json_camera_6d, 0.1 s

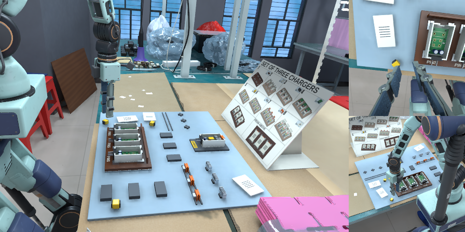R -245 -23 985, -10 91 41, 54 40 -74, 30. Base. Camera 489, 8 -91 -41
{"arm": {"position": [-0.245, -0.023, 0.985], "rotation": [0.838, -0.149, 0.525, 0.537, 0.397, -0.744], "gripper": 0.030}, "base": [0.000, 0.000, 0.000]}

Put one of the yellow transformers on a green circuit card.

{"arm": {"position": [-0.258, -0.028, 1.007], "rotation": [0.652, -0.262, 0.712, 0.754, 0.331, -0.568], "gripper": 0.030}, "base": [0.000, 0.000, 0.000]}
